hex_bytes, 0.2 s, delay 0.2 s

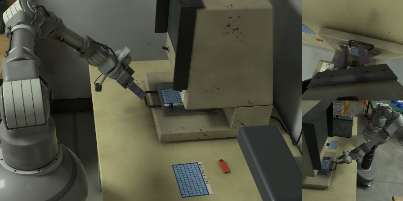R 17 1132 1481, 71 71 -4, -30 35 89, 35. Camera 1999, 3 62 79, 100 -5 0

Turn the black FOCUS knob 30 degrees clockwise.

7AF6DD81592A6D35F3A12
